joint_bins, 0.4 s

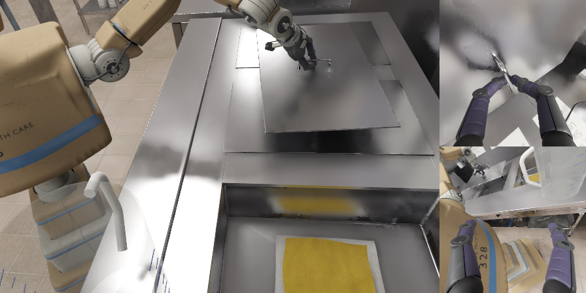R joints 93 56 -26 143 -64 30 -112, 263 -103 398, 17 85 -50, 80 -41 -43, 126, tips 0 -74 146, 0 74 147. L joints 0 126 -25 84 -66 -4 37, 220 817 258, -7 68 -73, -64 53 55, 0, tips 0 3 143, 0 -9 147. Torso joints 393. Camera 851 196 778, -65 29 -70, 49 86 -10

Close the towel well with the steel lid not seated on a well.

128 128 128 128 128 128 128 255 128 128 128 128 128 128 131 130 129 131 127 128 128 0 128 128 128 128 128 128 128
